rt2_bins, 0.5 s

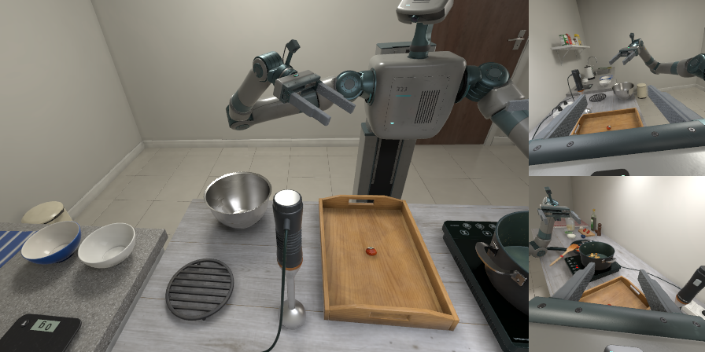R 511 -319 1268, 62 72 -31, 76 -65 2, 91. L 524 100 1253, -1 -100 -7, -100 1 1, 128. Camera 1170 -395 1535, -81 -15 -56, -13 99 -8

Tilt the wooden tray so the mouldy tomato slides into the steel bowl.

0 139 167 128 128 162 123 83 128 128 128 128 128 128 0
